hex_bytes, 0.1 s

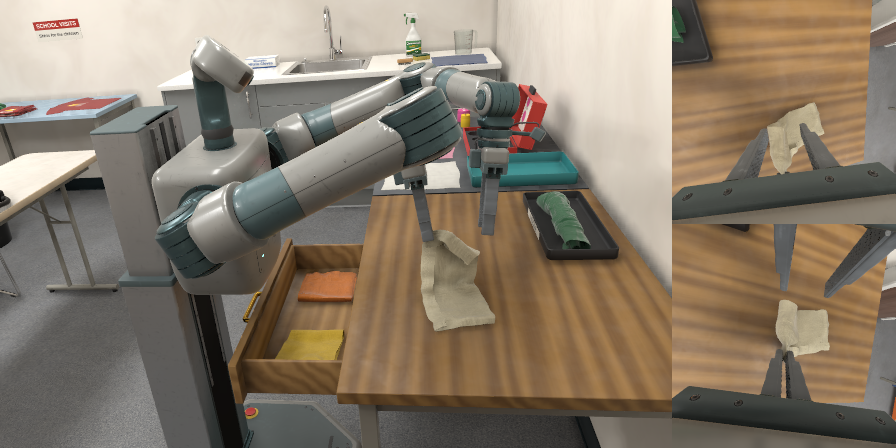R 152 550 1090, 14 96 -22, -13 -21 -97, 7. L 271 524 1062, -11 97 -19, -13 -21 -97, 58. Base. Camera 1497, -4 42 91, 100 9 0

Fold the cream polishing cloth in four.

7F77AB7F87DB7F87F7F458077F37EE8008008008B1800800800
